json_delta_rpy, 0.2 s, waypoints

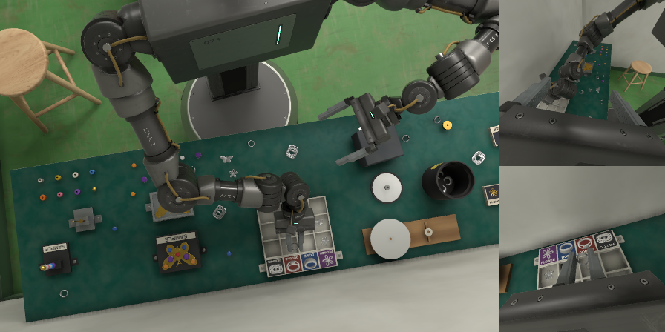R 611 24 81, 78 -13 -61, -16 -99 0, 22. L 363 154 365, 14 -89 -44, -97 -4 -22, 110. Base. Camera 476 -79 1354, -10 3 -99, 26 97 0

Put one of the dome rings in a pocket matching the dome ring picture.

{"right": {"position": {"x": 5.9, "y": 36.7, "z": -22.2}, "rotation": {"roll": -0.1, "pitch": 0.1, "yaw": 2.7}, "grip": 0.15}, "left": {"position": {"x": -0.1, "y": 0.5, "z": 0.1}}, "base": {"forward": -0.3, "left": 0.0, "turn_left": 0.1}}
